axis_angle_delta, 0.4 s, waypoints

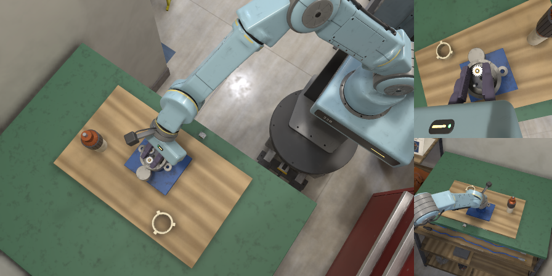R 621 -393 129, 72 -11 -68, -16 -99 -1, 23. Base. Camera 660 -175 975, -19 -14 -97, -59 81 0

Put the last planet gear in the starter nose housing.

position: -0.1 0.0 1.1; rotation: -0.97 0.23 0.10 0.1
base: -0.1 0.0 0.0
